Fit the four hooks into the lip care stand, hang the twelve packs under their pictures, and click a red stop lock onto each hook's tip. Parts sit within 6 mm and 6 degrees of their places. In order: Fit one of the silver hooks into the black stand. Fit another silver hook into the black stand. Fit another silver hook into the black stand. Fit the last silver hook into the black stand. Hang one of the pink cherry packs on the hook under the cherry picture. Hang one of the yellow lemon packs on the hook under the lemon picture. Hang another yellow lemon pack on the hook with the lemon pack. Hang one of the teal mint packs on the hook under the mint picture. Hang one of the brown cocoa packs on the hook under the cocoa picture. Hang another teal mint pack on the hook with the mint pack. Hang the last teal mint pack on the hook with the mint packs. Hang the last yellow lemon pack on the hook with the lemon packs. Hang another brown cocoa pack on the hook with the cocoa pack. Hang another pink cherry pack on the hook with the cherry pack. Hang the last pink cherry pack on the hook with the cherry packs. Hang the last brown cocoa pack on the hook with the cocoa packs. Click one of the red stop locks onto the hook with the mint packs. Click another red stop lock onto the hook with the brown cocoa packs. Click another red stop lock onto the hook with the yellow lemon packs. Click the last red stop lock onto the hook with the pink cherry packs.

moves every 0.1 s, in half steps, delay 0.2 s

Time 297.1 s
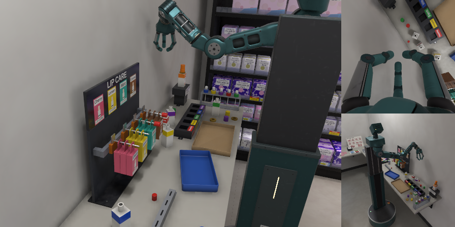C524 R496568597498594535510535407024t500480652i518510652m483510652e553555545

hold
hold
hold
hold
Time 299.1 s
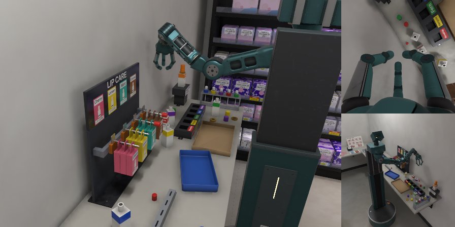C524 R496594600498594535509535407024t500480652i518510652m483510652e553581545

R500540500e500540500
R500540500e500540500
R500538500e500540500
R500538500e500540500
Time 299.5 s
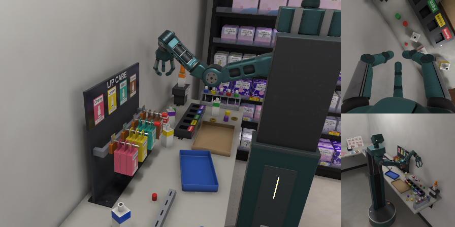C524 R497602600498594535509535407024t500480652i518510652m483510652e553589545

R500540500e500540500
R500542500e500542500
R500542500e500544500
R500544500e500546500
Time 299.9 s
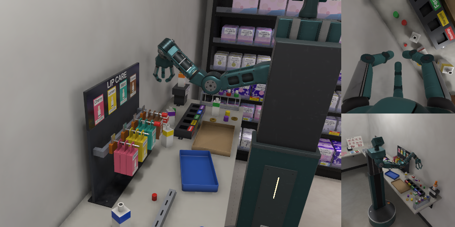C524 R496611600498594535509535407024t500480652i518510652m483510652e553598545

R500546500e500546500
R502546501e500546500
R502540501e500542500
R500532500e498536499
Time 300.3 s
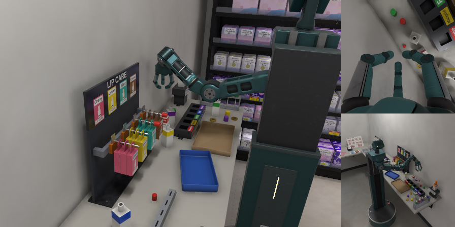C524 R496621600498594535509535407024t500480652i518510652m483510652e553608545

R501524498e497528501
R501514498e496516499
hold
R500500500
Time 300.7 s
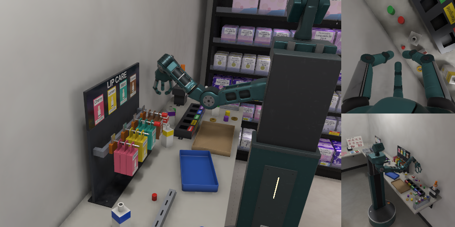C524 R497627600498594535509535407024t500480652i518510652m483510652e553614545

hold
hold
R501504503
R500510506498500499500
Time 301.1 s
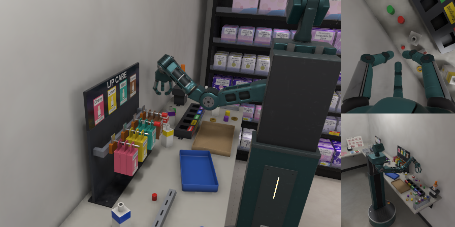C524 R496627600498594535509535407024t500480652i518510652m483510652e553614545

R491534508
R481558509
R479558506
R484540503
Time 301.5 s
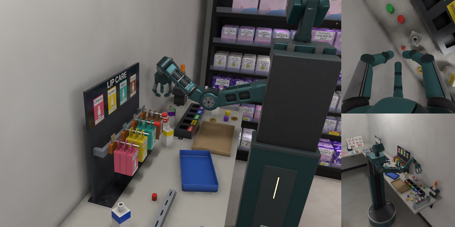C524 R495632601498594534510534406024t500480652i518510652m483510652e553614546

R494520500
hold
R500500500
hold
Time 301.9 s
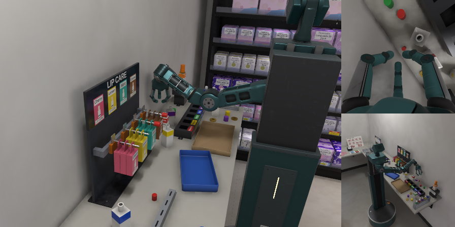C524 R493639602498594534510534406024t500480652i518510652m483510652e553615546

hold
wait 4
R502500501
hold
hold
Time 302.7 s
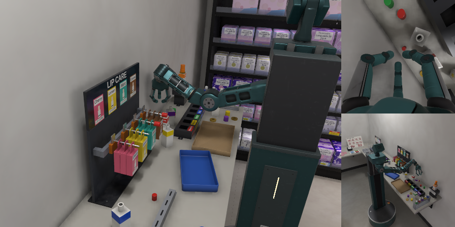C524 R492639602498594534510534406024t500480652i518510652m483510652e553615546

hold
R498528499
R495556496502500501500
R494570494
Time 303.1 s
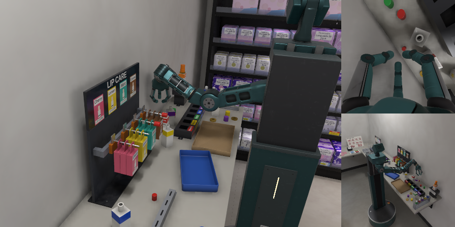C524 R492641602498594534509534406024t500480652i518510652m483510652e554616546

R491566495
R492560498
R494552500
R495540503
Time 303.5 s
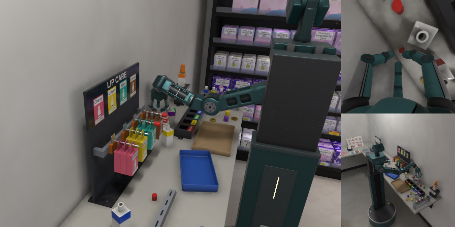C524 R491655601498594535510535407024t500480652i518510652m483510652e555620544

R497528503
R499514504
hold
hold
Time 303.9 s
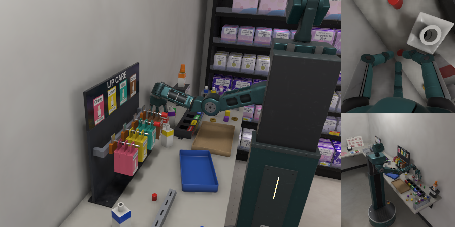C524 R490662602498594535510535407024t500480652i518510652m483510652e555620544

hold
hold
R497514503
R496528507498502499500
R496536507
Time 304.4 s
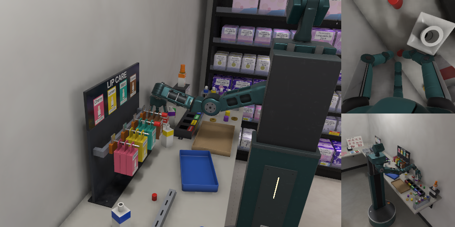C524 R490663602498594535509535407024t500480652i518510652m483510652e555620544

R497534503
R500530500
R500520500
R500512500
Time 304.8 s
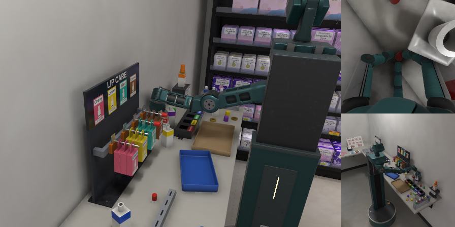C524 R489670603499594534509534406024t500480652i518510652m483510652e554617545

R500506500
hold
hold
Rt500502500i498499500m502499500
Rt500505500i496498500m504498500
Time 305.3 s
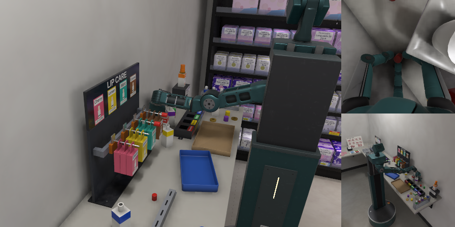C524 R489672603498594534509534406024t500480652i518510652m483510652e554616545

Ri496498500
Rt500505500i496498500m504498500
Rt500501499i498499499m502499499
Rt500504498i494496497m506497497
Rt500507496i490494494m510494494
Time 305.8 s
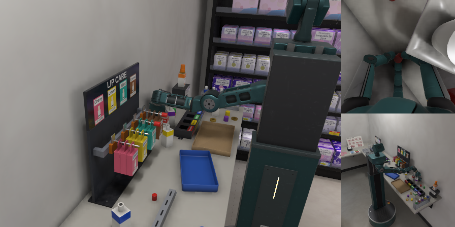C524 R489672603498594534509534406017t500484653i515509653m485508653e554616545

Rt500508496i489494494m510494494
hold
hold
R501492498
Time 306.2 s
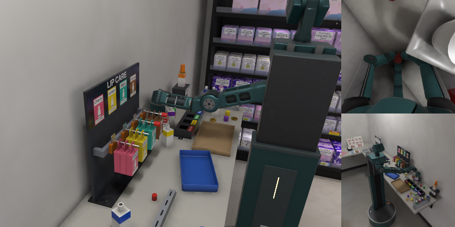C524 R489672603498594534509534406015t500485652i514508652m486508652e554616545

R501482496
R502466492
R504454489
R506440487
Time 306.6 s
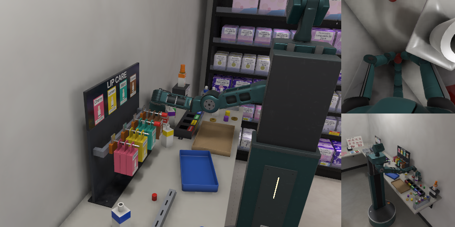C524 R489670602498594534509534406015t500485652i514508652m487508652e555618545

R507428492
R509418497
R515414500
R518416502500500500500
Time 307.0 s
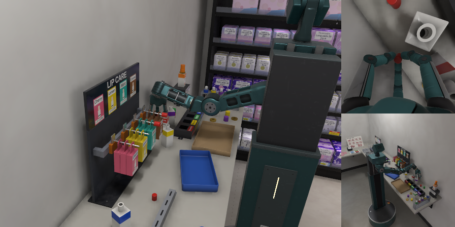C524 R491656600498594534509534406015t500485652i514508652m487508652e555619544

R524420505499500502500
R532426512496504507500
R542432521494506513500
R551436533490510518500
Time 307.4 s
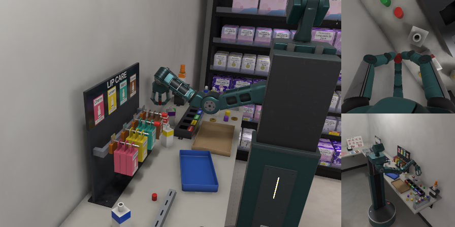C524 R494640601497594534509534406015t500485652i514508652m487508652e555618545

R560442542488512524500
R567446548487514529500
R574452552484514531500
R578456558484514531500
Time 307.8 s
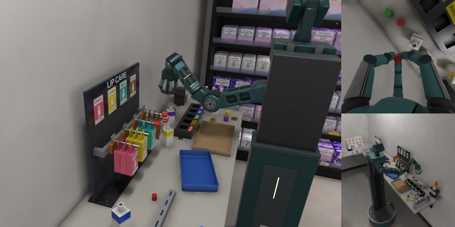C524 R506625608484595527496527404015t500485652i514508652m487508652e560619555

R583462562486514531500
R587468563488514532500
R589470563487514534500
R591474564485516533500
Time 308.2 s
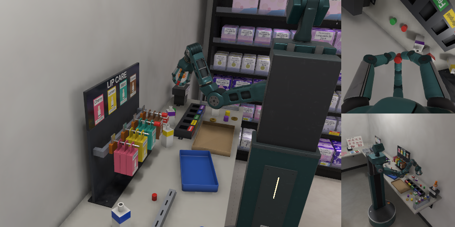C524 R522616620464591520481514403015t500485652i514508652m487508652e570621570

R593478565486516531500
R593482565488516532500
R592486562490516532500
R590490560490516532500
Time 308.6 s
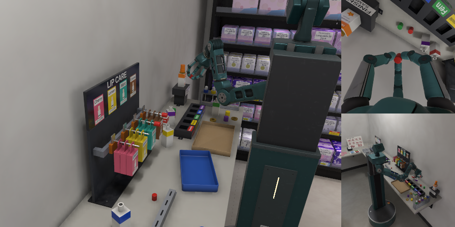C524 R541610633445582517469499405015t500485652i514508652m487508652e587622583

R588494559489516534500
R585498556491516535500
R581502550492518533500
R574508544494518532500
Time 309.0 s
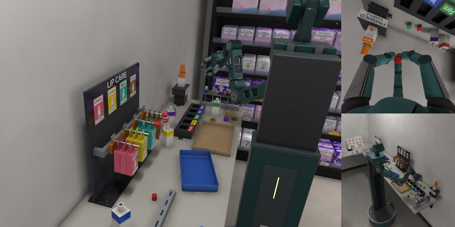C524 R560608646428567519460483410015t500485652i514508652m487508652e607625590

R567512540496520532500
R560518535498522533500
R552522529499522531500
R542528521501522532500
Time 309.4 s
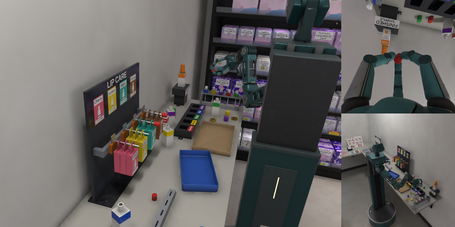C524 R575610656417549528454469417015t500485652i514508652m487508652e621632589

R533530516503524530500
R524530512504524528500
R517528507502524526500
R511524504502520521500
